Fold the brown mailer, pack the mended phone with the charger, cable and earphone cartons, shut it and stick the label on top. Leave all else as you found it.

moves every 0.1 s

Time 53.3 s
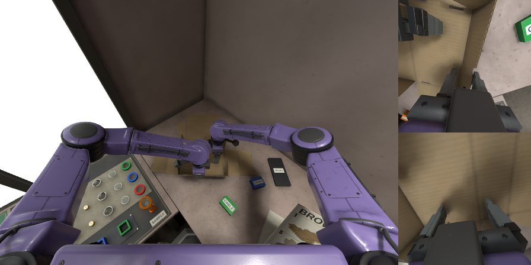C553 R525685353500600500502500600093e579590305 L502673321500600505498505400039e426586306 E500552

L500503509
L500504505497500500500
L500504502
hold
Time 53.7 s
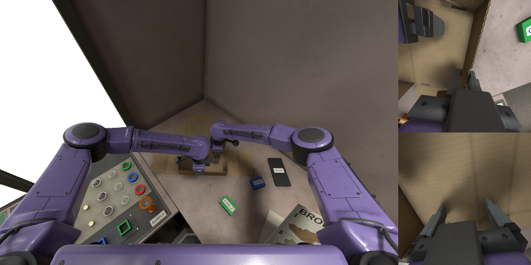C553 R525685353500600500502500600093e579590305 L502673322500600500498500400021e426586306 E500552

hold
L500502502500500500491
hold
L499501502500500500488
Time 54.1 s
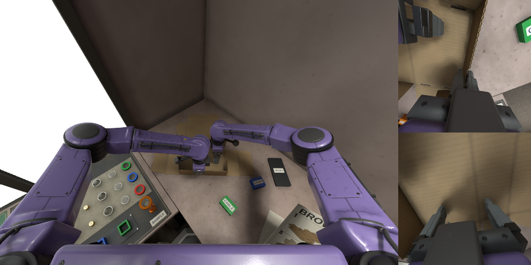C553 R525685353500600500502500600093e579590305 L502674322500600500498500400012e426587306 E500552

hold
hold
hold
R504496511 L499504502
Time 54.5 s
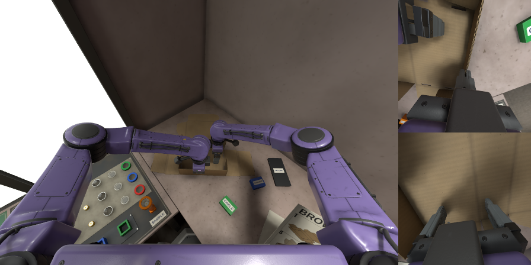C553 R524685353500600500502500600093e579590305 L502674322501600500498500400003e426586306 E500552

R508484525e498498501 L499507503
R513478544e490500502 L499507503499500501500
R514478551 L499507503
R516485542
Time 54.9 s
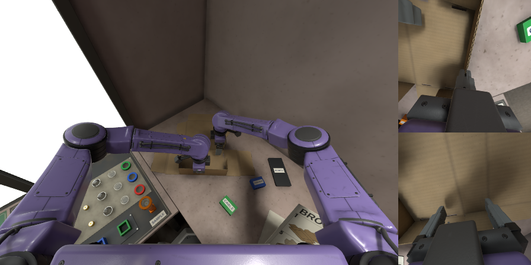C553 R528679365500600500502500600094e577589305 L502673323501600500497500400002e426586306 E500552

R518492527
R524497511
R527499501
R522501494
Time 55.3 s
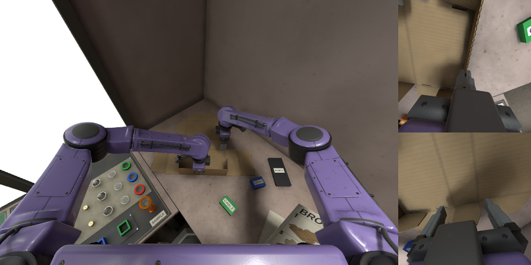C553 R535678368500600500502500600094e577589305 L502673323500600500497500400002e426586306 E500552

R514500490
R506496488
R502490487e518491496
R500484484
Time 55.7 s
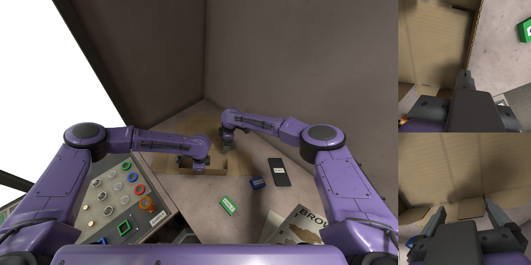C553 R538676364500600501502499600094e584586304 L502673323500600500497500400002e427586305 E500552

R500480480
R499480474
R499483467
R498487463 L500507502501499500500
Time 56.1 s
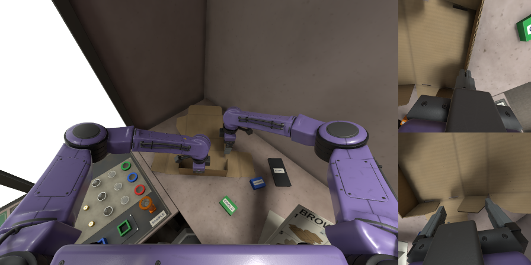C553 R538669357500600502502498600094e591581302 L502674323500600499496499400003e427586305 E500552

R499493460e523489490 L500507502
R499498461e518494492
R499504465e517498491
R500507472
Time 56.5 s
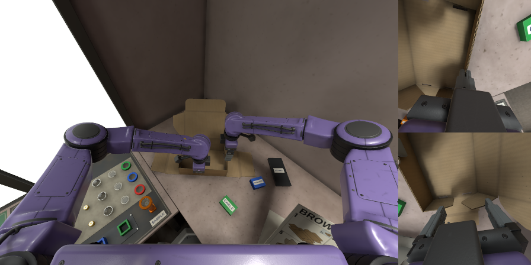C553 R537667347500600503502497600094e598577300 L502674323500600500496500400002e427587306 E500552

R500510480496500500489
R500511486
R500512490497500500489
R500512494
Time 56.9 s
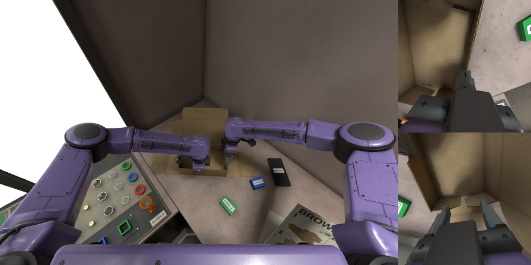C553 R537668342500600502502498600072e599578299 L502674323500600500496500400002e427587306 E500552

R501511497
hold
hold
hold
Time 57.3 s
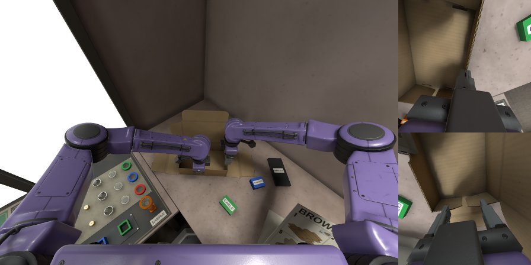C553 R537669341500600502503498600072e600578299 L502674323500600500496500400002e427587306 E500552

hold
L500507503500498500524
R501508502
hold
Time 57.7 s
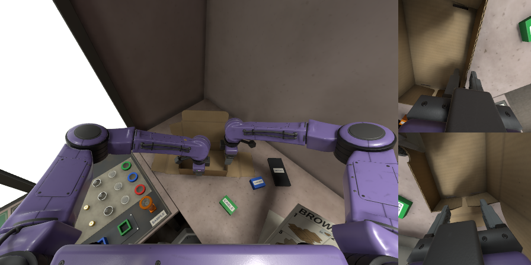C553 R537669341500600502503498600072e600578298 L502675323500600500497500400026e427587306 E500552

hold
L500492502
L500478502e495489501
L495468504499497500500e488482500
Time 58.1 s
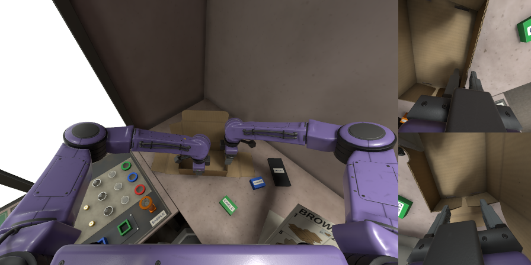C553 R537669341500600502503498600072e600577299 L502672323500600500498500400026e427586306 E500552

L487465506499492500500e481479498
L477472510499485500500e477480496
L469483512500480500500e472485493
L464493514500476500500e473491492
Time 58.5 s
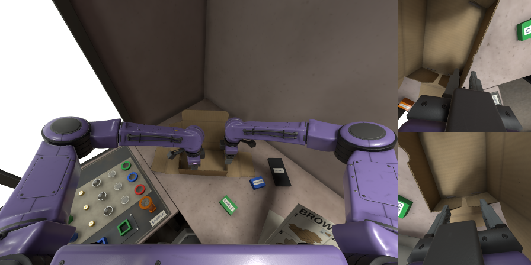C553 R537669341500600502503498600072e600578298 L495663326500600500513500401026e420580305 E500552

L462498515499475500500
L461500516499474500497
L460500516499474500500
L460501516500474501500e474495488
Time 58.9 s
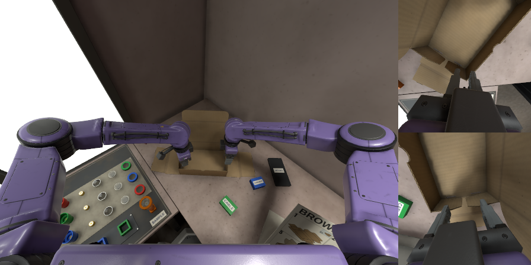C553 R537669341500600502503498600072e600577298 L482662330501600500541500409023e411577302 E500552

L459501516500474501500e474496487
L460501516500474500500e474497486
L460501516499474500500e476497487
L461502516499474500500e478497486
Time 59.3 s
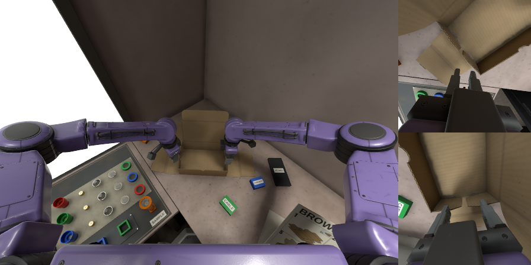C553 R537668341500600502503498600072e600577298 L470662334500600500565500424023e403576297 E500552

L461503516499474500500e479498486
L464504515499474498500e480500486
L468506514498474497500e481501486
L472507513498474495505e483502487
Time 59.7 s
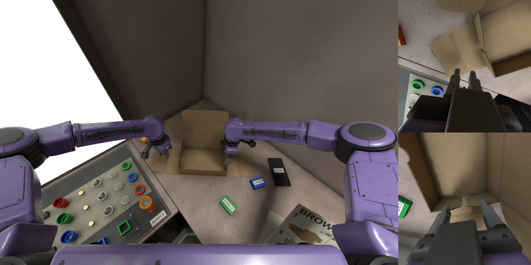C553 R537668341500600502503498600072e600577299 L459663338503600499584497445023e396576293 E500552

L473509513497474495500e485503488
L474509512497475494506e486504488
L474510512497475494500e486507487
L476510512498475494505
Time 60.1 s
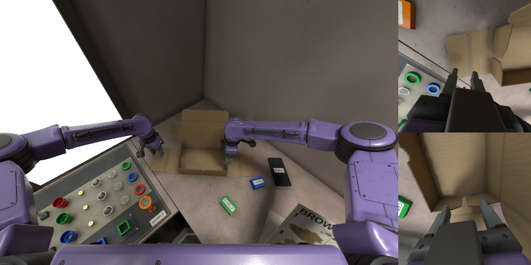C553 R537668341500600501503498600072e600577298 L450665342510600498595490470038e392577289 E500552

L478512512498474494500
L480520511498478492505
L483532509497484489500
L488542506498491489505
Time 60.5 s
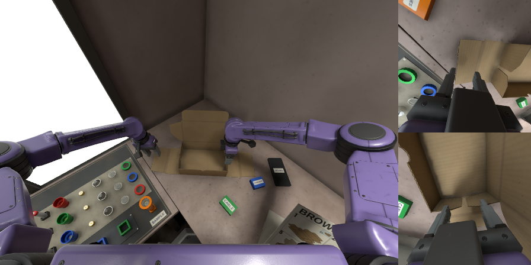C553 R537669341500600502503498600072e600577298 L444672344519598499598481493048e389580286 E500552

L496547504499496491500
L504540503500498494500e506523502
L512526502
L515508501
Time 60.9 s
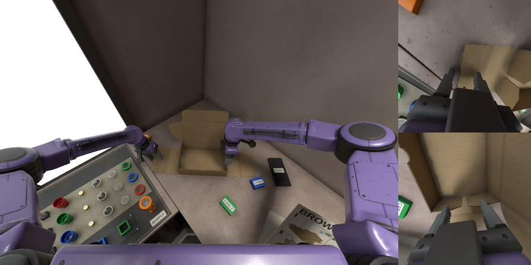C553 R537668341500600502503498600072e600577298 L445683345526597499596474495048e390587286 E500552

L515492501
L514481501500500500497
L514476501
L517477500499500500490
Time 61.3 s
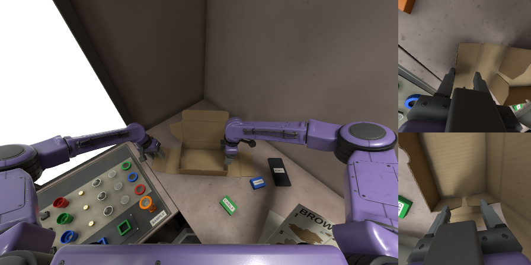C553 R537668341500600501503499600072e600577298 L449678345526597499597474496037e391585287 E500552

L518482500
L519489501500500500487
L516497501
L512501501
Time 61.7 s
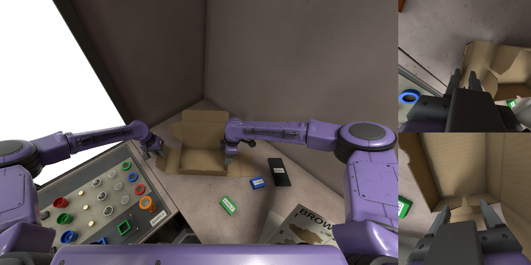C553 R537668341500600501503499600072e600577298 L454674344526597499597474496024e392582289 E500552

hold
hold
hold
L502502502499501500488
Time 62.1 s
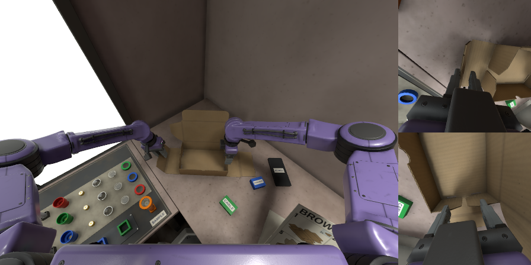C553 R537668341500600501503499600072e600577298 L455674344526597500597474496024e392582289 E500552

hold
hold
hold
hold
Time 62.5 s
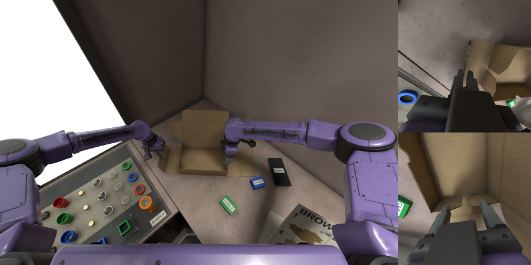C553 R537668341500600501503499600072e600577298 L455674344526597499597474495012e393582289 E500552

L501502502500500500488
hold
hold
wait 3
L504490501500500502500e500498500
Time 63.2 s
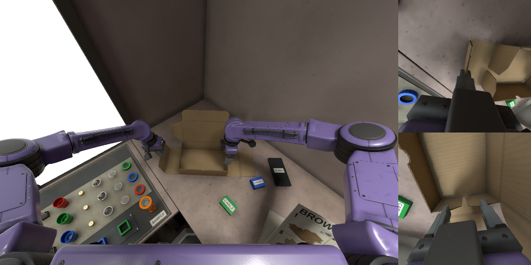C553 R537668341500600501503499600072e600577298 L455674344526597499597474495002e393582289 E500552

L508478501500500506500
L516467501501500511500
L525464500501500515500
L534465500501501518500
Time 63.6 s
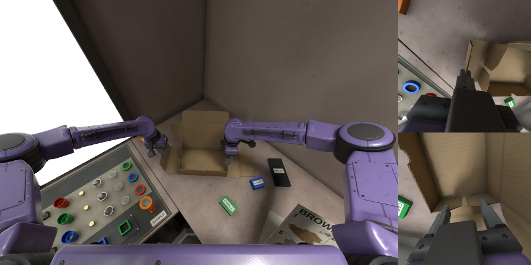C553 R537669341500600501503499600072e600578299 L459667344515599499599485496002e396578292 E500552

L541469500501501521500
L545476500501501522500e559474531
L546483499501501522500e565480528
L543491500501501519500e564489523
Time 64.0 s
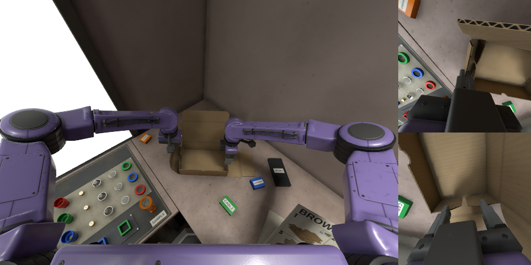C553 R537669341500600501503499600072e600578299 L469658344494600500600506496002e413569302 E500552

L537496500502501516500e558493517
L526500501502501511500e540497510
L515501501502501506528
hold
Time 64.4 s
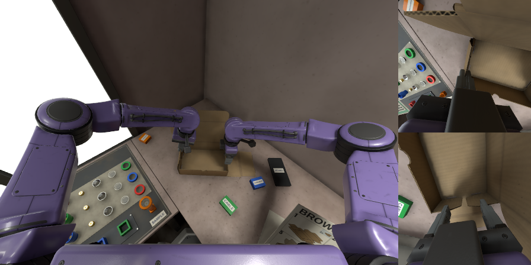C553 R537668341500600501502499600072e599577298 L480655343476597500597524496002e427566306 E500552

L502502502501501500500
hold
L498498502500500498500
L487482503499500490500
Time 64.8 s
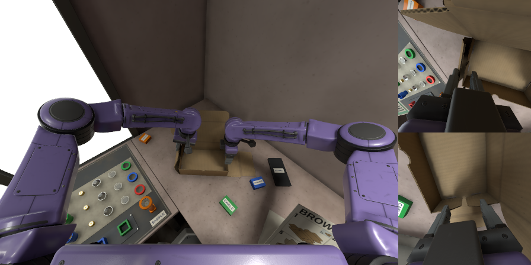C553 R537668341500600501502499600072e600577298 L480656343476597501597524495030e428566306 E500552

L471467504499500480500
L451470504498500468500e403503460
L436486505498500460506e391525443
L427510505497500455500e398544432
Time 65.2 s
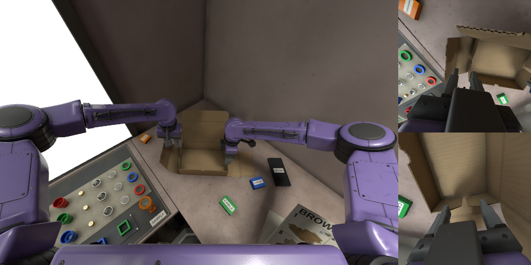C553 R537668341500600501502499600072e599577298 L468647344504600499600496495036e403566297 E500552

L425528505498500453508
L435544505498499454500
L452553505499499458516
L480553504500499466500
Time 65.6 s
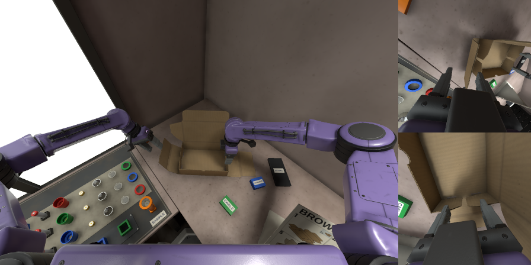C553 R537669341500600501502499600072e600577298 L449658344551586496586448496060e383582278 E500552

L503547502501499475500
L513532501501499485500
hold
hold
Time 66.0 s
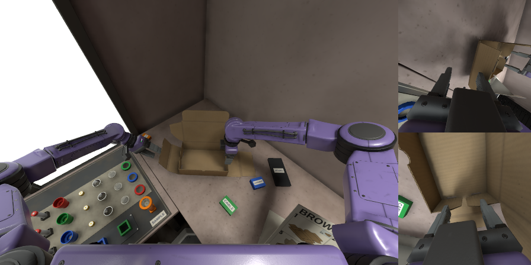C553 R537669341500600501502499600072e600577298 L449670344569573496573431496060e384591278 E500552

L502503502
hold
hold
L515503501500500496500
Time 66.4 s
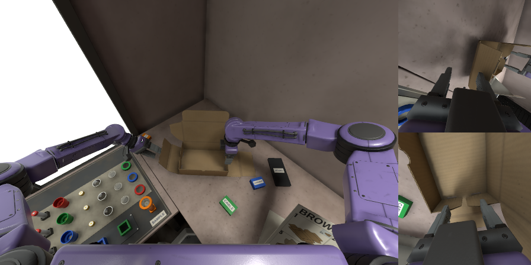C553 R537669341500600501503499600072e600577298 L450670344570572497572430496060e384591278 E500552

L530504500499500493510e507512504
L542504499499500493500
L548502499499500496503
L551497499500500501500
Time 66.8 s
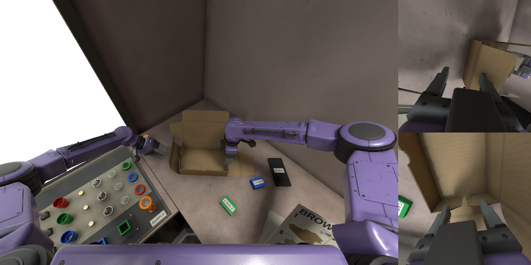C553 R537668341500600501503499600072e600577298 L460671344574567497567426497073e387594280 E500552

L552494499500500506496
L551492499501500512500
L547495499501500517495e523479528
L540502499501500522500
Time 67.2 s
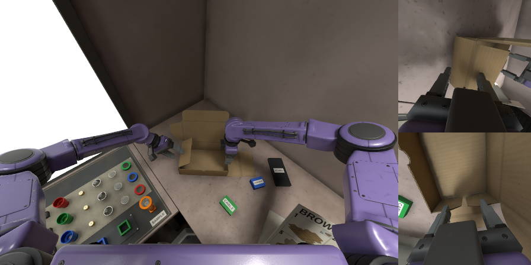C553 R537668341500600501502499600072e600577298 L477669343565576497576435497064e392590287 E500552

L532511499500501525497
L520520498497503526500
L509526495494504526500
L497527492490505525500
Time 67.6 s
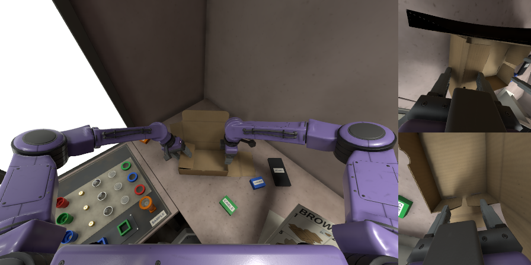C553 R537668341500600501502499600072e599577298 L484674342543590493590457496061e404583297 E500552

L490525489487506524492
L485520487485505523500
L484514485484505522494e534500513
L485508484483504521500e533501511
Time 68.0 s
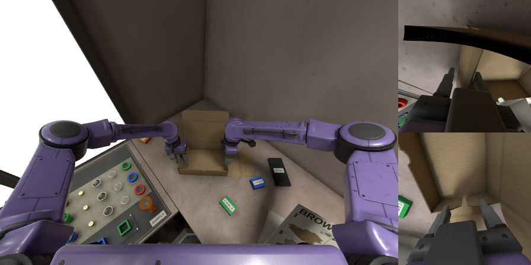C553 R537669341500600501502499600072e599577298 L479680337519595476598480496047e416582303 E500552

L488503484483503521491e534504510
L492501485483502520500e537505509
L495501486483501520494
L496502487484500519500
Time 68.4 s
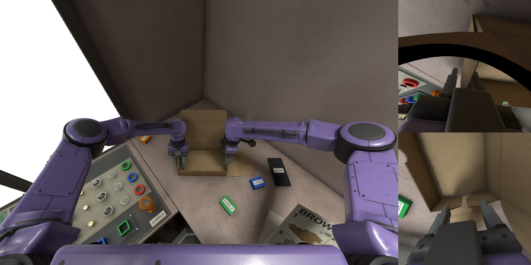C553 R537668341500600501502499600072e599577298 L477680333501592461600497496034e426583306 E500552

L497501489485500517496
L497502492489500512500
L497502495494500507469
hold
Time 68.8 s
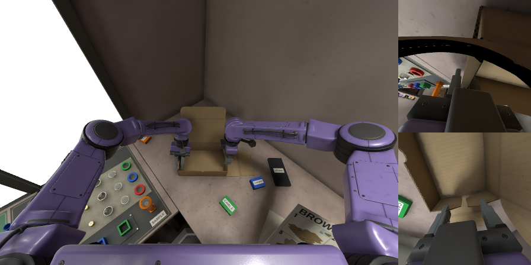C553 R537669341500600501502499600072e600577298 L476680330489586450599510496017e436585307 E500552

hold
hold
hold
L500512500497502503497
